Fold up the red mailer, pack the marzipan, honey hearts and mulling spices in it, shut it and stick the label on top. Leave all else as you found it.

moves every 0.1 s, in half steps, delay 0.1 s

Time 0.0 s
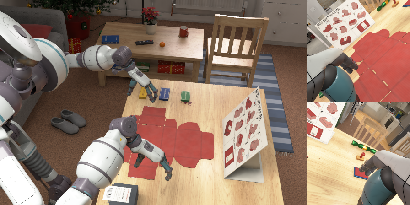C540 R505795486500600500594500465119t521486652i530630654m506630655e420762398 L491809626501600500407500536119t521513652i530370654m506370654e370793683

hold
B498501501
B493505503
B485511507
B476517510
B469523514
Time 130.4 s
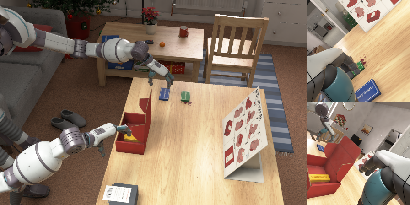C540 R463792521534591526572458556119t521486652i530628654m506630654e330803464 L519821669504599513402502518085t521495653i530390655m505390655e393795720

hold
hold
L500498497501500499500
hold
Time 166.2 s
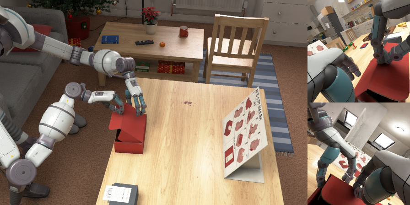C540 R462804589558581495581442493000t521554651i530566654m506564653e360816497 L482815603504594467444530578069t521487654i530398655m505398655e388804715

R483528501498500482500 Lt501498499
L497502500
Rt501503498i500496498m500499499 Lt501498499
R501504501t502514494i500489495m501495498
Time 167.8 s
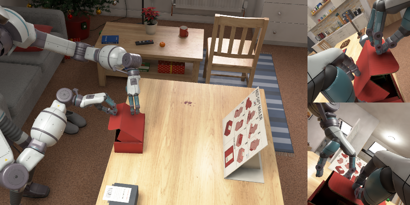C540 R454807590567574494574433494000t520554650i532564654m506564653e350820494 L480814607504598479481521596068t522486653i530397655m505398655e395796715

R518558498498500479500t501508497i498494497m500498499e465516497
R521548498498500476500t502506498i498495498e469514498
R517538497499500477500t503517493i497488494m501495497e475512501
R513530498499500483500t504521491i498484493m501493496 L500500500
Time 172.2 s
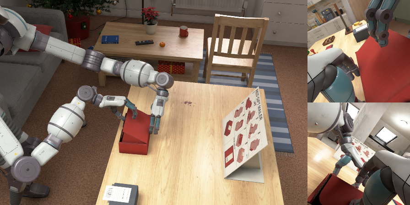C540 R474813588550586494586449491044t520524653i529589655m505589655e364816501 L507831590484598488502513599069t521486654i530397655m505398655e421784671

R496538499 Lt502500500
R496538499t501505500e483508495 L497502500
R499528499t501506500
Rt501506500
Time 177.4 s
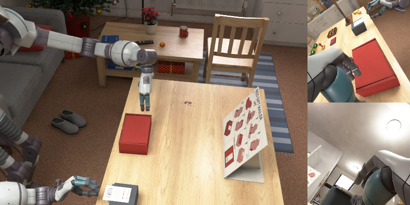C540 R442828483597521487521402497028t522534653i530582654m506583654e291790451 L495811614500600503492497600068t521486653i530398655m505398655e411783705

R530502495
R556504492
R556502492
R534502496
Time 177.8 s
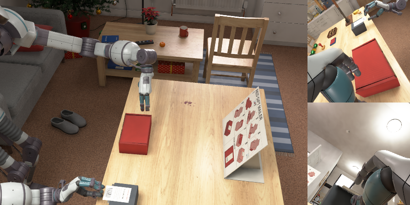C540 R449829482597521487521402497028t522534653i530582654m506583654e294793453 L494811614500600503492497600068t521486653i530398655m505398655e411782705

R517500497
R513500498
R510500498
R506500500
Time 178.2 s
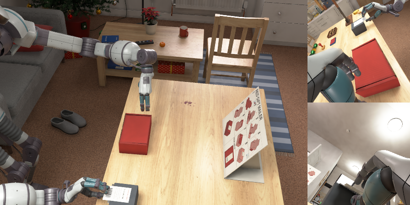C540 R452829481597521487521402497028t522534653i530582654m506583654e297796454 L494811614500600503492497600068t521486653i530398655m505398655e411783705

hold
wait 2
Rt500503500i500497500m500497500
Rt500505500i500496500m500495500
Ri500495500
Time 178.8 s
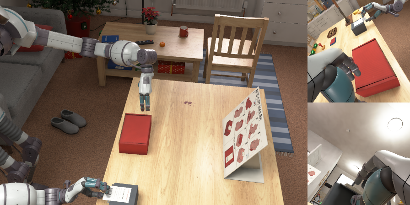C540 R453829481597521487521402497027t522534653i530582654m506582654e298796454 L495811614500600503492497600068t521486653i530398655m505398655e411783705

Rt500504500i500495500m500495500
Rt500503500i500495500m500495500
Rt500503500i500495500m500495500
Rt500503500i500495500m500495500
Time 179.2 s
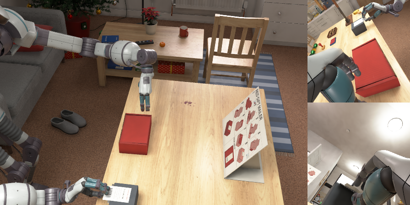C540 R453829481597521487521402497016t522539653i530576655m506576654e298796454 L495811614500600503492497600068t521486653i530398655m505398655e411783705

Rt499503500i500495500m500495500
Rt499504500i500495500m500495500
Ri500495500m500495500
Rt500504500i500495500m500495500
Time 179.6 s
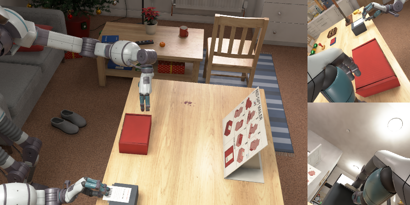C540 R453829481597521487521402497006t521543653i530570655m506570655e298796454 L495811614500600503492497600068t521486653i530398655m505398655e411783705

Rt500504500i500496500
Rt500504501i500499500m499500500
Rt500505500m500500499
Rt500502499i500497499m500498499
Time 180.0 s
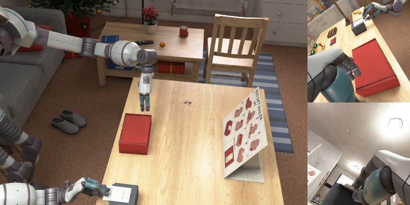C540 R453829481597521487521402497000t521546654i530566655m506567655e298796454 L495811614500600503492497600068t521486653i530398655m505398655e411783705

Rt501504498i500494498m500496499
Rt501507497i499491497m500495498
R500498500t501510496
R497480500t501510497
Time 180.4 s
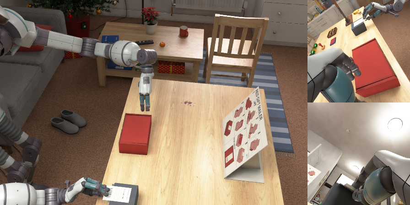C540 R453829481597521487521402497000t521547653i530565655m505566655e298796454 L495811614500600503492497600068t521486653i530398655m505398655e411783705

R494458500
R490436502
R489424503499500501500i500494498
R492416506500500503500
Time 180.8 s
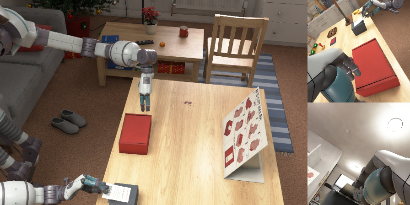C540 R452822481597521487521402497000t521548653i529564655m506565654e296792452 L495812614500600503492497600068t521486653i530398655m505398655e411783705

R496416513500500506500e492446471
R507432542e505476486
R520454576500498503500
R528480599
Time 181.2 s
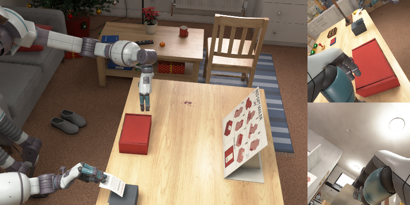C540 R451806484596524486524403497000t521548653i530564655m506565654e294783447 L495811614500600503492497600068t521486653i530398655m505398655e411782705

R532488606500498500500
R532496609e540574548
R531496608501498501500e546568551
R530496609e547564552
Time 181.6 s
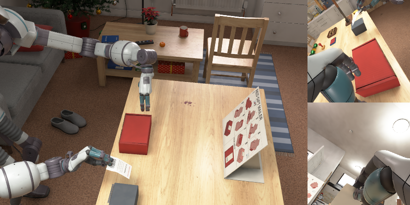C540 R457803505596525487525403497000t521548653i530564655m506565654e301797455 L495811614500600504492496600068t521486653i530398655m505398655e411783705

R530496609500496503500
R532498609
R532496609
R531496608e556556566
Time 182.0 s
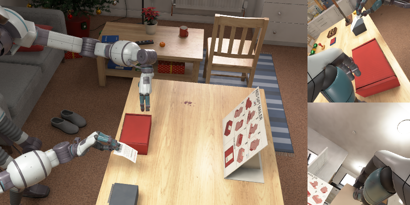C540 R463802527596527489526404497000t521548653i530564655m506565654e311810466 L495811614500600504492496600068t521486653i530398655m505398655e411782705

R531496608501498501500e558548564
R529500606e556544569
R527502609500496503500e552544576
R523506611e548542577
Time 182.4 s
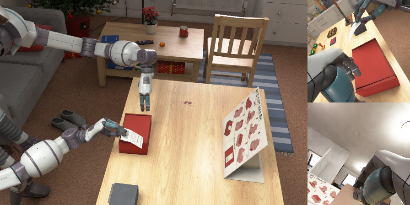C540 R470802549596527489527404496000t521548653i530564655m506565654e322821481 L495811614500600504492496600068t521486653i530398655m505398655e411782705

R520510611e547540582
R517514611e544538585
R515512604e540532581
R510510569e525518553
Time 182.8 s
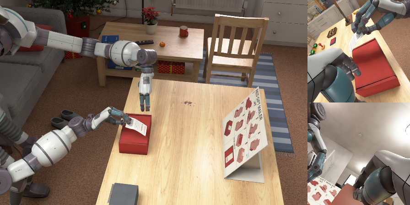C540 R474803571596528490528404497000t521548653i530564655m506565654e332829497 L495811614500600504492496600068t521486653i530398655m505398655e411783705

hold
hold
hold
hold
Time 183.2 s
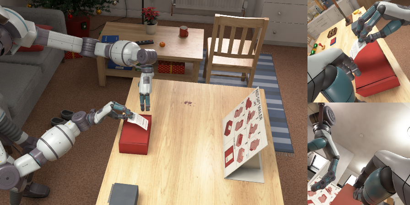C540 R475804580596528490528404497000t521548653i530564655m506565654e335832504 L495811614500600503492497600068t521486653i530398655m505398655e411782705

R497526500
R494550500500500503500 L500500497
R493560502500500511500t500509497 L498504473
R497544500502500518500 L495506446
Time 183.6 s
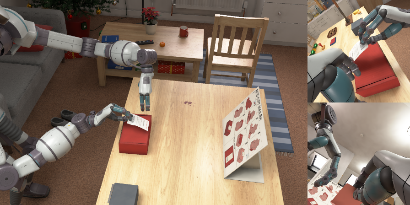C540 R474809580595529490528404497000t521548653i530564655m506565654e333832505 L495812614500600503492497600068t521486653i530398655m505398655e411782705

R500524497503500530500e500500497 L493508431
R503512497504500537500e512494492 L495508429
R503504497504500542500e524488489 L493510431
R501506501504500542500 L492516435503498500500
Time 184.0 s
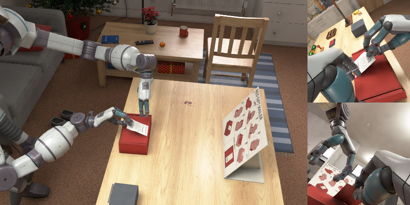C540 R474816580589545491545411496000t521548653i530564655m506565654e333833504 L494813602500600504492496600068t521486653i530398655m505398655e414784698

R499502501502500527500 L489532444e506508467
L490544455500500500500
R500502500500500503500 L493542475
L497532492
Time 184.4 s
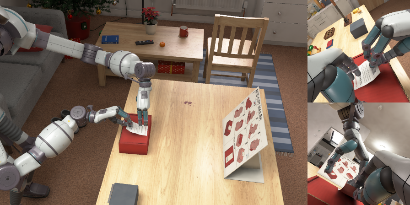C540 R474817580579561492561421494000t521548653i530564655m505565654e336831504 L492818591499600505492495600068t521486653i530398655m505398655e415786690

L500522500
L500520500
L499514501
L499512501i500499500
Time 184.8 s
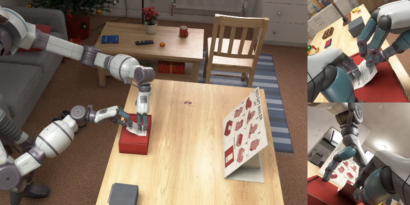C540 R474818580578562492561421494000t521548653i530564655m506565654e337831504 L492823590500600504492496600068t521486653i530398655m506398655e414788690

Lm500499500
Li500499500
hold
Rt500504499i500497499m500499500
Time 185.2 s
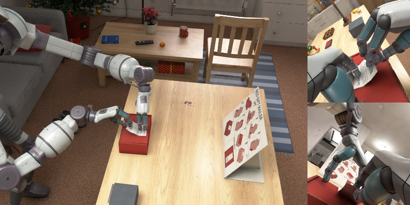C540 R474818580578562492561421494000t521548653i530564655m506565654e337831504 L492823590500600503492497600068t521486653i530398655m506398654e414788690

R503498500t499500500i500499500m500499500 L499512501i500499500
Rt500499500i500501500m500501500 Lm501498501
R503496500
R500492500t500499500i500502500m500502500
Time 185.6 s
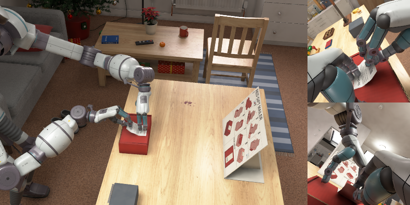C540 R474817580578562492561421494000t521547653i530565655m505565655e337831504 L492823590500600503492497600068t521486653i529398654m506398654e414789690

R497484500t500499500i500502500m500502500
R492478500t500495500i500505500m500506500 Lm500498501
R487472502t500494499i500508500m500508500
R470472503500500497500t500494499e493498490
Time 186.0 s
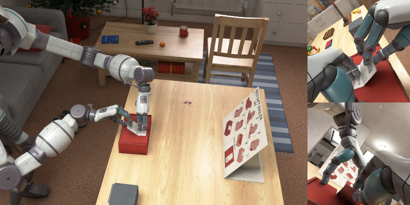C540 R474815580578562492562421494004t521543654i530567655m505568654e337830504 L492824589500600503492497600068t521486653i530397655m507399654e413789690

R448474506500500494500e473504488
R442482506500500494500t501500499e466508490 Lm499498501
R465488506e477506498
Rt501502500e494502500
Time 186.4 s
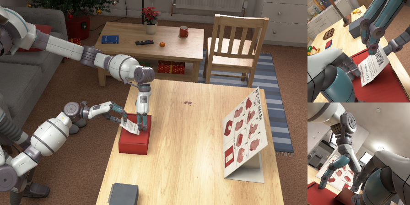C540 R465810581580560492559420494017t521536653i530574655m505575654e333831502 L492823589500600502492498600069t521486653i530397654m506397654e414789690

Rt500502500 Li500501500
L501512501
hold
Rt500501500
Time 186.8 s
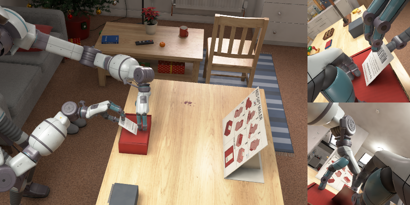C540 R464810581580559492559419494015t522539653i530574655m505575654e332831502 L491824589500600503492497600069t521486653i530398655m506397654e414789690

R503502500
hold
Rt500501501 Lm500499502
R503502500
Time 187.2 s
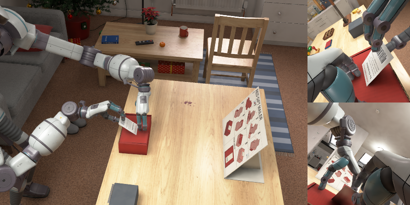C540 R464810581580559492559419494014t522539653i530574655m505575654e332831502 L491824589501600503492497600068t521486653i530398655m506397654e414789690

hold
Rt499500500
Rt499501500i500498500m500499500 Lm500499501
Ri500495500m500496500 L500504503
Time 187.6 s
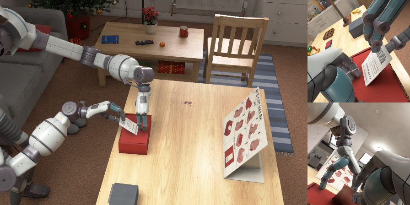C540 R464810581580559492559419494014t522540654i530574655m505575654e332831502 L491823589501600503492497600068t521486653i530398655m506398655e414789690

Rt500501500i500494500m500495500 L499496504
Ri500494500m500495500 L501492528
Ri500494500m500495500 L504492561
Rm500495500 L506494590m500501499
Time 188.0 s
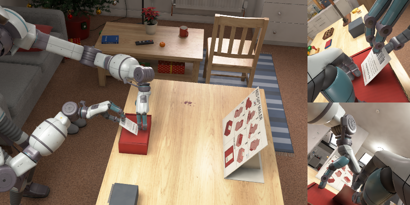C540 R465810581580559492559420494008t521541654i530569655m505570655e333831502 L491823591500600504492496600069t521486653i530398655m506396656e414788691

R499500501499500499500t500503499i500498499m501500500 L505498595
R497496500500502489500t501507498i500497498m500500499 L505500571
R497492500498502476500t501510497i500496497m500500498 L504500531
R497490500497500468500i500496498m500499499e475510507
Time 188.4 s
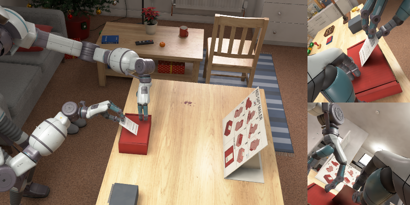C540 R464809581582557492557418494002t521543653i530564654m506567654e332832502 L492822608500600504492496600068t521486653i530398655m506398655e410787702

R501490499496500463500t500506499i500496499e480506504
R513492498497500465500m500498500
R525494499496500469500
R538496497498500479500t501506498i500495498m500497499
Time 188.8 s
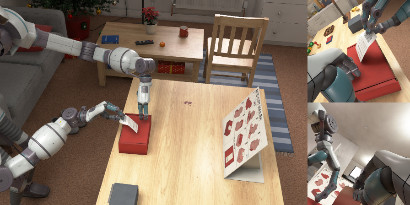C540 R465807581592537490537407496000t522547652i530563654m506567654e328833503 L493822608500600504492496600068t521486653i530398655m506397655e410787702

R545502495t501507498
R537502496500500497500
hold
hold
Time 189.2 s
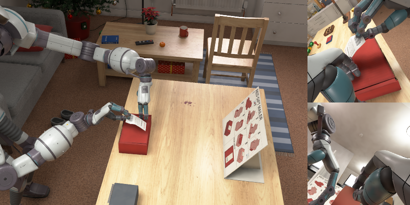C540 R473806580595528490528404497000t522547652i530563654m506567654e332833506 L493822608500600504492496600068t521486653i530398655m506397655e410787702

hold
hold
hold
R500524503 L498494496501500499500
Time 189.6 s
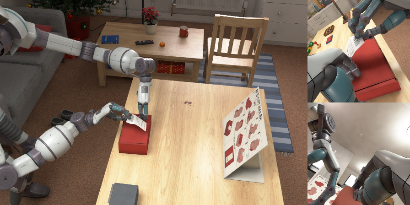C540 R473806580595528490528404497000t522547652i530563654m506567654e332833506 L493822608500600504492496600068t521486653i530398655m506397655e410787702

R502544504500498503500 L495488493501500496500
R499552504502498513500e493504502 L495482490503500494500
R500538500502500521500e494502500 L495482490501500496500e503490506
R500526500503502530500e497502503 L495482490501500496500
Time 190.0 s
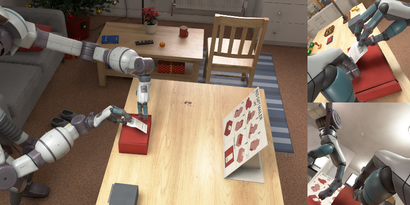C540 R474813581595531491531405497000t522547652i530563654m506566654e331834506 L492820607502600505492495600068t521486653i530398655m506397655e410787702

R500518500503500535500e503498503 L497484489501500496500
R500514503506500538500e513496498 L493490472
R500512500504500537500 L493496455
R500508500502500524500 L489502444
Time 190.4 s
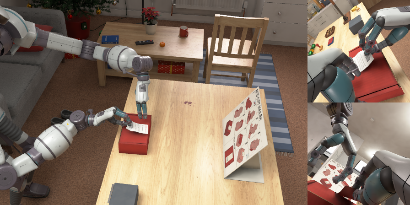C540 R473818581585551491551414495000t522547652i530563654m506566654e332833506 L491816604505600506491494599068t521486653i530398655m506397655e411785702

L492504444
L492514447
L493526455
L496528472
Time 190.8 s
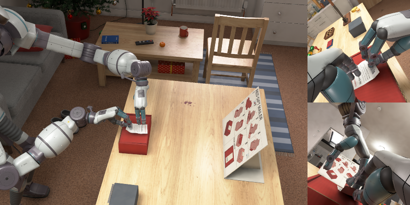C540 R473819581579560492560420494000t522547652i530563654m506566654e334833506 L490818593504600506492494599068t521486653i530398655m506397655e413786695

L500524489
L500522500
L499522501
L500518503
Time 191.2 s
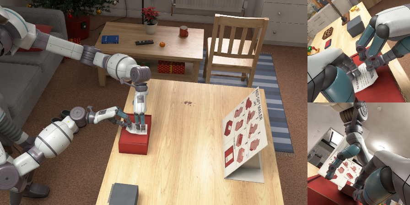C540 R473819581579560492560420494000t522547653i530563654m506565653e334833506 L489822589504600506492494599068t521486653i530398654m506397655e413789692

hold
Li500498501
hold
hold
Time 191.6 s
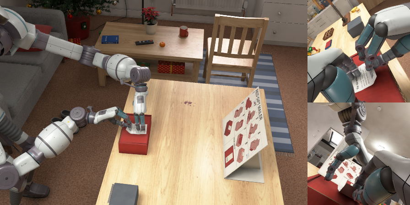C540 R473820581579560492560420494000t522546653i530563654m506565653e334833506 L489823589504600504492496600068t521486653i530399654m506397655e412789692

R500496500t500504499i499497499
R503494500t501500500i500499500m500501500 Li501497500
R500492500t500499500i500501500
R497490500
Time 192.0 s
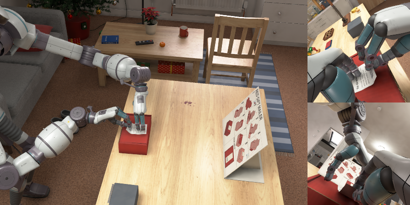C540 R473819581580560492560420494000t522545653i530563654m506565653e334833506 L489823589504600504492496600068t521486653i530399655m506397655e412789692

R487488502t500501499i500502500m500502500
R480486504t500501499i500502500 Li500497501
R475486504t501499499i500505500m500505500
R470486503m500504500
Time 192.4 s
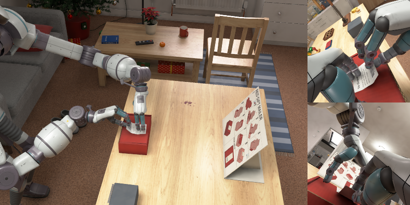C540 R471817581580560492560420494004t521542653i530565654m506567653e334833506 L489823589504600504492496600068t521486653i530398654m506397655e412790692

R455480502500500497500t501499499e475502488 Li500499500
R441474502500502494500e464504486
R452480502500502494500
R475488501t501504498
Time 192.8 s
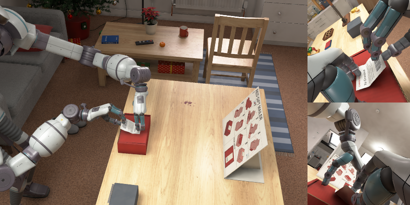C540 R464814582581559492558419494012t522537653i530569654m506571653e329833504 L489823589504600504492496600068t521486653i531398655m506398655e412790692

Rt500504499 Li499499500
Rt499502500i500503500m500502500 Li499500500
R503504500t499501501i500505500m500503501
Ri500505501 Li499501500
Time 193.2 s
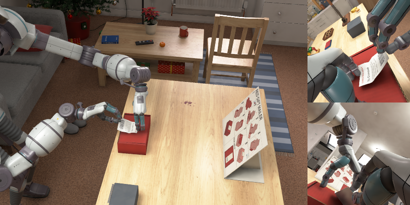C540 R460812582581557491557418494008t522541652i530569654m506571653e327834504 L489823590504600504492496600069t521486653i530396655m506397655e412790692

hold
R503504500
Li500501500
hold
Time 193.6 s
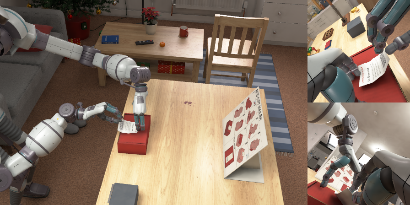C540 R460812582581557491557418494012t522542653i530574655m506574654e327834504 L489823589504600504492496600069t521486653i530397654m506398655e412790692

hold
L506500500503500503500i500502501
L511490502502502507500
L518488522502502507500
